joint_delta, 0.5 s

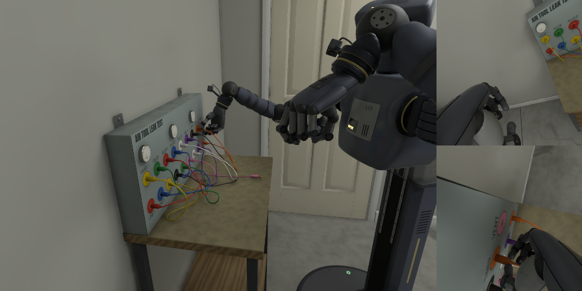R joints 36 57 -14 101 62 -89 155, 598 -391 1021, 77 48 -43, -19 -47 -86, 2, tips 17 35 107, 18 59 108, 6 44 74, -10 40 66, -22 39 60. L joints 94 68 -53 119 83 -101 46, 457 301 1188, 0 0 -100, -100 1 0, 11, tips 18 -28 106, 17 -66 108, 6 -43 74, -10 -40 66, -22 -39 59. Torso joints 681. Base. Camera 682 734 1369, -13 -93 -35, -99 15 -5

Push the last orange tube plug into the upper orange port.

R518485487490472487545499t503520487i505478486m500500494r500500495l501500497 L500496498497498500500499t500500500i500501500m500500500r500500500l500500500 B500500500
